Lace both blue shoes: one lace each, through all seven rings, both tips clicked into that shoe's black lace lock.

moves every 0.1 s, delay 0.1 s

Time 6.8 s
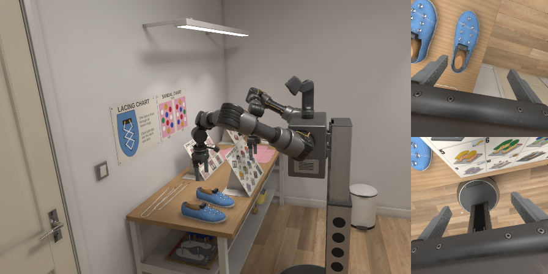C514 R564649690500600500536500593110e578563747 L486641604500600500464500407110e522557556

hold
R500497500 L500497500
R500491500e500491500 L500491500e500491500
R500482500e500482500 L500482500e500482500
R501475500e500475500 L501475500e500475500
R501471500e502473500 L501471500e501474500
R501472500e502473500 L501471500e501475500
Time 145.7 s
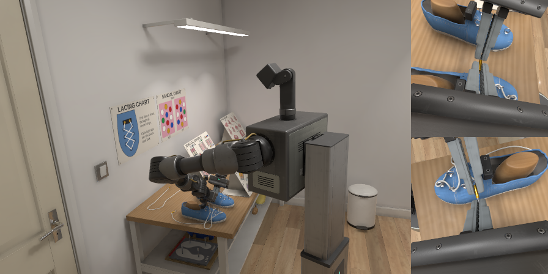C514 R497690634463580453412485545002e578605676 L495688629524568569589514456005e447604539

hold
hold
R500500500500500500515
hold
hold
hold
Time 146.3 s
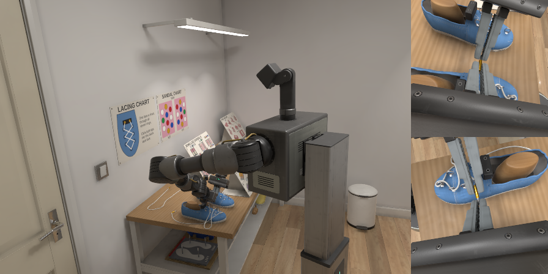C514 R497690634463580453412485545010e578605676 L495688629524568569589513456005e447604539

R501499502 L500499500
R503495510499499499500 L499493499500501501500
R501491517497497499500 L497487497499501502500
R482489511493493498500 L496483496499502502500
R461491498489490497500 L497484495498502502500
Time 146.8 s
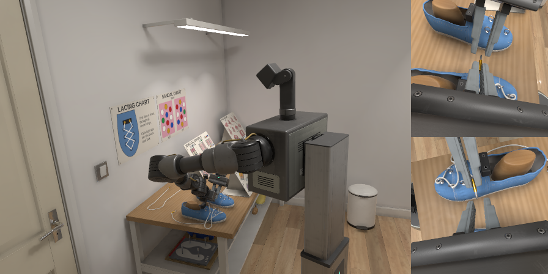C514 R498689636464580452411486544017e579604677 L495686629524568569588514455005e446602538

R451492489488489497500e434497454 L496486495499502502500
R455494488490491497500e438499448 L495488495499501502500
R461494490491492498500e445506443 L496489496499501501500
R466497485493493499500e453520436 L499486496498502502500
R469502478494495499500e463535431 L498481496497503503500
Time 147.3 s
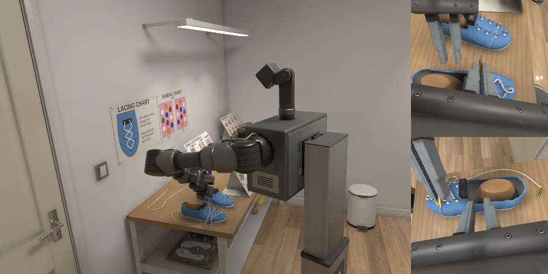C514 R478685635477570433405498530017e552604657 L492679626524570567586516452005e445595537

R476508476497497500500e478540442 L496472492495505506500
R487513483e496534469 L492464488493508509500
R496511493e505520493 L492455483489514515500
Re506509503 L492447481485518521500
L492444480483520524500
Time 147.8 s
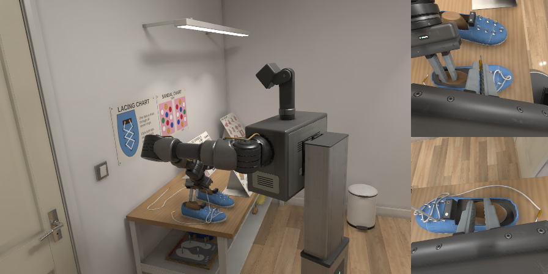C514 R468688627482568429403500524017e542618635 L489665622522579558578522441005e444576538

L489445479482520524500e533418516
L490455481485517519500e532434512
L492467486489512514500
L495483492493507508500
R500503500
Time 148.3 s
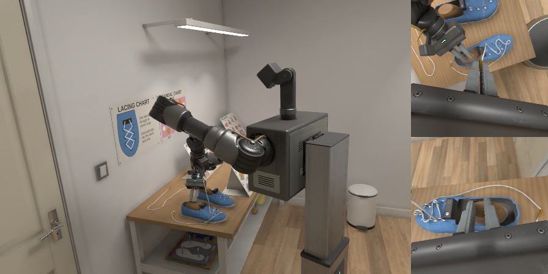C514 R469688627481567428403499525017e543618637 L485642613505594533548527417005e457542544

L499499500
L500500500
hold
hold
hold
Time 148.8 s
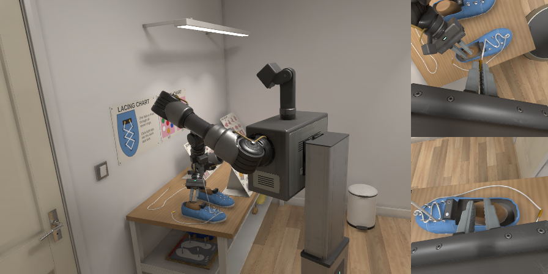C514 R469688627481567428403499525017e543617637 L485640612502595530545526415005e459539545

R503493509
R507483516500501500519
R510471520501502502500
R513467515502503504500
R514464512503503505500
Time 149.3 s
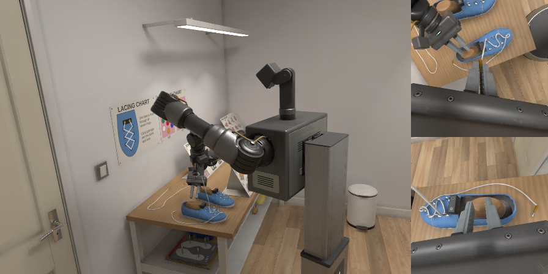C514 R471683631480567429403499526028e546607648 L485640612503595530545526415005e459540544

R519463510505504506500e531451544 L499504504499502502500
R526462509506506508500e545456549 L495512511497505505500
R536465510507506510500e557463551 L492522520494508509500
R549483513508507512500 L490531530491511513500
R555503515508507512500 L487537538488514517500e535530558
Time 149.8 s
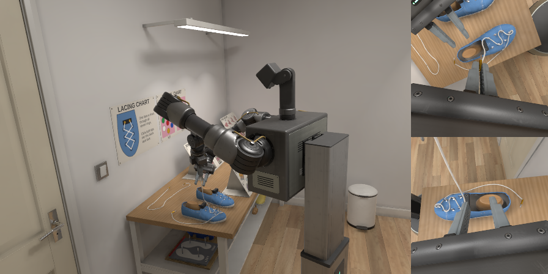C514 R481665636466570437407485534036e565583671 L483644615499596527539525411005e462542551

R548528512507507512500 L484541541487515519500e538543560
R533540508505507510500e543535518 L483543540487516519500e540552556
R519539504504505508500 L483544538488516519500e544560552
R510527502503503505500 L488542529488516518500e543560542
R504513501 L503535506490513516500e529546525
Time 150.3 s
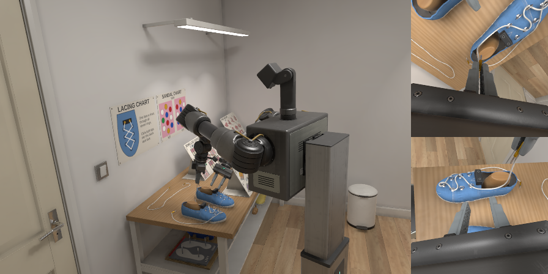C514 R501676641446568450416464541036e589591684 L476664635475596510509512401005e481562578

L515526482493509512500e509532509
L523518466496506508500e495518499
L521513465497504505500e493512497
L515515474e497511499
L508516486e501510501
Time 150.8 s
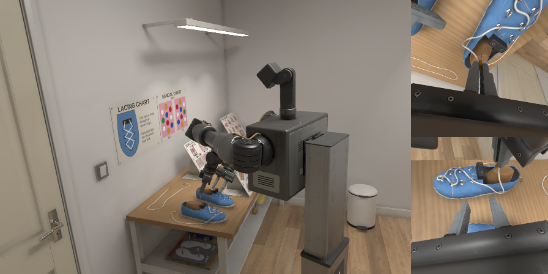C514 R502679641445568452417462541036e591593684 L482676628459591504493501400005e486577583

L503511495499500500500e503507502
hold
hold
L500500499
hold
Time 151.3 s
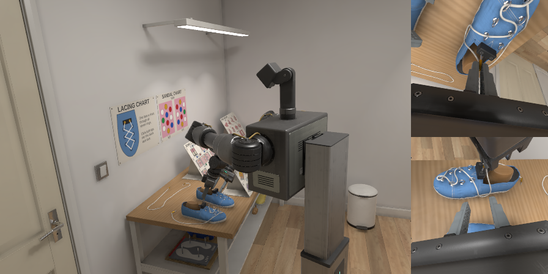C514 R502679641445568452417462541036e591593684 L484680625458591503492500400005e486580583

hold
hold
hold
L500501500500500501500
L500503500500500502500
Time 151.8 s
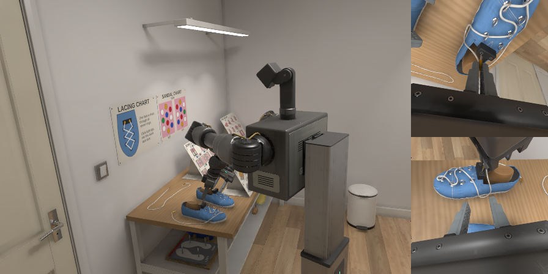C514 R502679641445568452417462541036e591593684 L484680625458591503492500400005e486580583

L500504500500500502500
L500505500
L500506500
L500507500
L500508500
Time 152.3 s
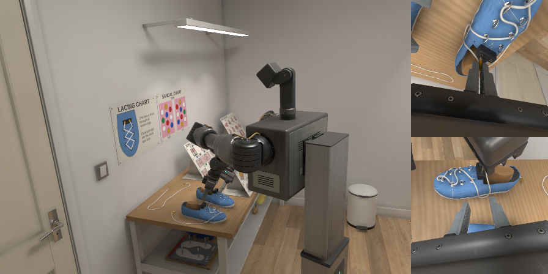C514 R502679641445568452417462541036e591593684 L484682625456590503492500400005e488582584

L501509500
L501510500
L500509500
L500509500
L500508500
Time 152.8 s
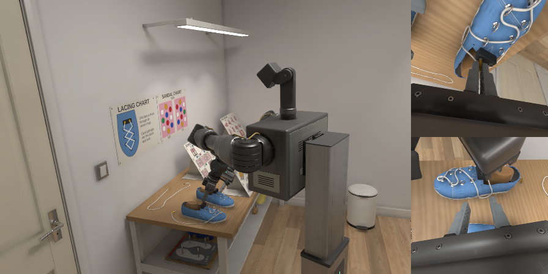C514 R502679641445568452417462541036e591593684 L484685625455589503492500400005e488584585

hold
hold
L500503500
L500500500
L501499500
L501497500
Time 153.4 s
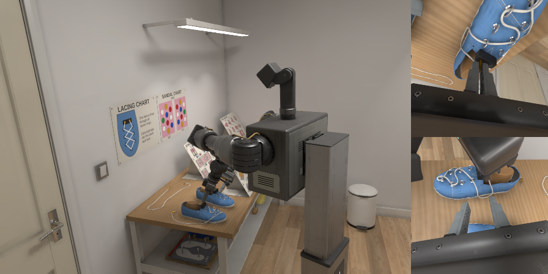C514 R502680641445568452417462541036e591593684 L484686625456590503492500400005e488585584

hold
hold
L501501500
L501504500
L501505500
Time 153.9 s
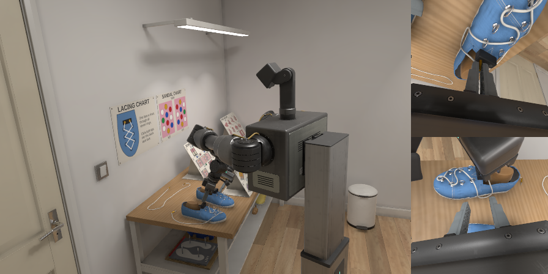C514 R502679641445568452417462541036e591593684 L484686625456590503492500400005e488584584

hold
L500502500
L500500500500500499510
L501500500500500499508
hold
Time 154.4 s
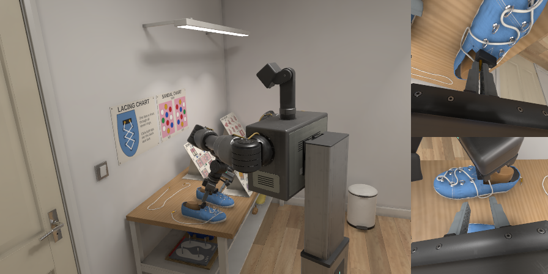C514 R502680641445568452417462541036e591593684 L484686625456590503492500400005e488585584

hold
L500497500
L502486499
L503474500501499500500
L496469502507493496500
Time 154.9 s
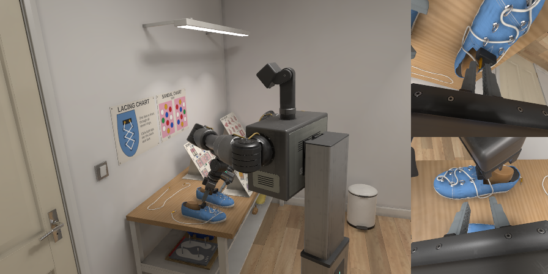C514 R502679641445568452417462541036e591593684 L484683625456590503492500400013e488583584

L484474505515486492513
L468490507523477486500
L458507510528472480500
L451515511530468476500
L450515512529468475500
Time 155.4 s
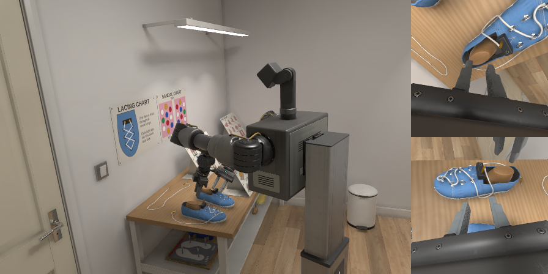C514 R502679641445568452417462541036e591593684 L473677628472594521527529408026e470578572

L451513512528467473500
L451512512527468471500
L453514512525470468500
L454518511523471466500
L457525510521472465500
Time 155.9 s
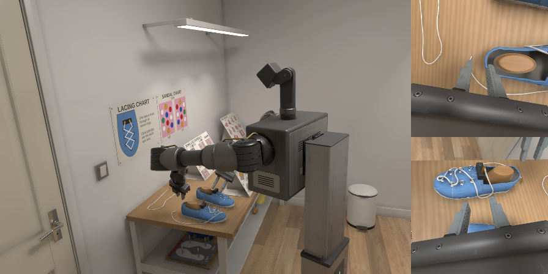C514 R502679641445568452417462541036e591593684 L450683635497585552582531453026e448595544

L462530509518475466500
L476531505512484476500
L488528502507491488500
L498517501
L500508500501499499500
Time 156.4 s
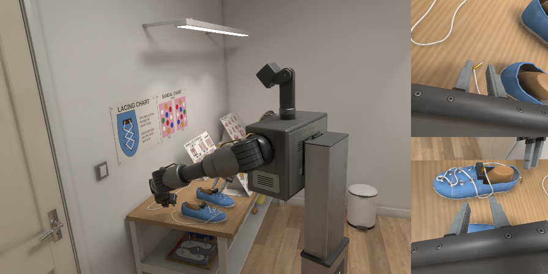C514 R502679641445568452417462541036e591593684 L437696638511571569599500484026e451615537

hold
hold
hold
L501508505
L501516510
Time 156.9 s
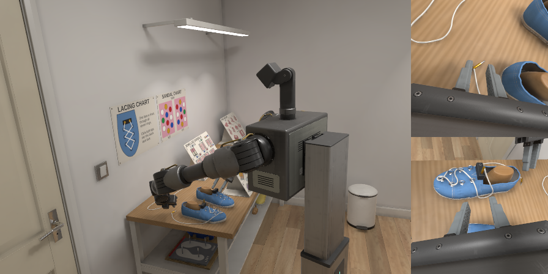C514 R502679641445568452417462541036e591593684 L437697638511571570599500485026e452617538

L503523515
L502524514
L502521510
L500515504500499501500
L499508500
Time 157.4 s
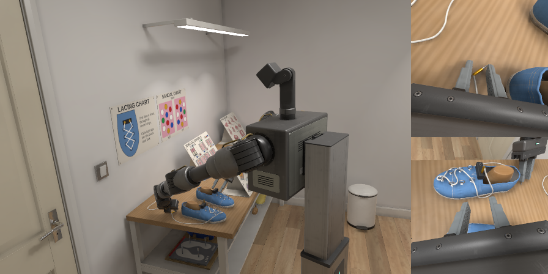C514 R502680641445568452417462541036e591593684 L438707644511571570599500484026e462624549

L499503500500500501474
L500502499500500500500
hold
hold
L499502500
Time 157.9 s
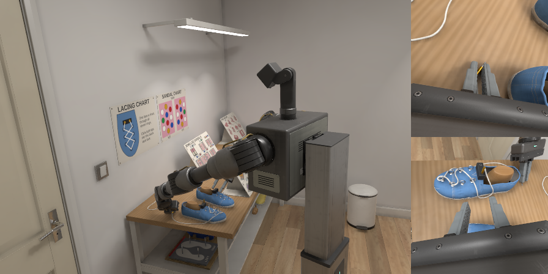C514 R502679641445568452417462541036e591593684 L438708643511571570599500485005e464625551

hold
hold
hold
L500487499
R499501498 L501474495498500501500
R498503487497500499500 L504468476494502503500
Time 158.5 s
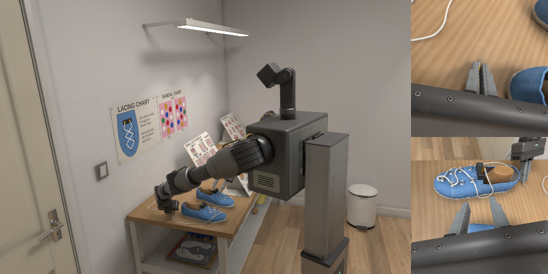C514 R502680641445568452417462541036e591593684 L438706643510571570599500485004e462625550

R498505474493499497500 L511475452488505504500
R497508463490499496500 L514483434484506506500
R496509458489498495500 L518488429481507506500
R496511456489498495500 L525494429480507506500
R495510458489498495500 L531495432480507505500
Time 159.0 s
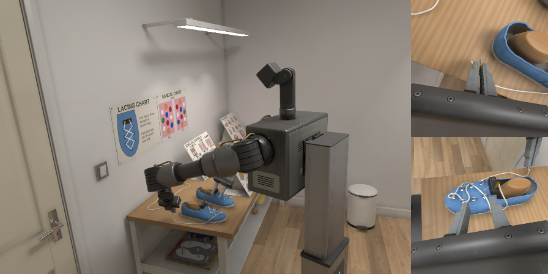C514 R500683626450564442414472544036e586599681 L443696618507585552597506477004e445609528

R495510461490499496500 L538496435481507505500
R495508462491499497500 L542496440484507504500
R494506464492499497500 L548495446490508502500e494488483
R494505466493499497500e484514487 L552494454497508500500
R493505467493499497500e483513486 L556492465508508496500
